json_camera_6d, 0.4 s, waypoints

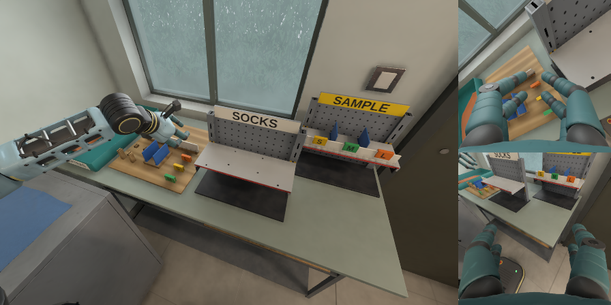R 419 270 218, -24 -25 94, 97 -14 21, 112, tips 19 -66 131, 19 66 131, -19 66 131, -19 -66 131. L -162 -65 610, 30 8 95, 58 78 -24, 21, tips 19 18 131, 19 -19 131, -19 -20 131, -19 19 132. Base. Head 11 44. Camera 613, 0 -72 -69
{"right": {"position": [0.419, 0.270, 0.218], "rotation": [-0.076, -0.960, -0.271, 0.968, -0.136, 0.210], "gripper": 0.112, "thumb": [0.019, -0.066, 0.131], "index": [0.019, 0.066, 0.131], "middle": [-0.019, 0.066, 0.131], "ring": [-0.019, -0.066, 0.131]}, "left": {"position": [-0.162, -0.065, 0.610], "rotation": [0.758, -0.624, -0.189, 0.579, 0.778, -0.245], "gripper": 0.021, "thumb": [0.019, 0.018, 0.131], "index": [0.019, -0.019, 0.131], "middle": [-0.019, -0.020, 0.131], "ring": [-0.019, 0.019, 0.132]}, "base": [0.000, 0.000, 0.000], "head": [0.191, 0.766]}

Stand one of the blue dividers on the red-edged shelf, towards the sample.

{"right": {"position": [0.419, 0.270, 0.218], "rotation": [-0.076, -0.960, -0.271, 0.968, -0.136, 0.210], "gripper": 0.112, "thumb": [0.019, -0.066, 0.131], "index": [0.019, 0.066, 0.131], "middle": [-0.019, 0.066, 0.131], "ring": [-0.019, -0.066, 0.131]}, "left": {"position": [-0.236, -0.055, 0.669], "rotation": [0.504, -0.852, -0.143, 0.809, 0.524, -0.265], "gripper": 0.009, "thumb": [0.019, 0.012, 0.129], "index": [0.019, -0.010, 0.128], "middle": [-0.019, -0.011, 0.128], "ring": [-0.019, 0.010, 0.129]}, "base": [0.000, 0.000, 0.000], "head": [0.191, 0.766]}
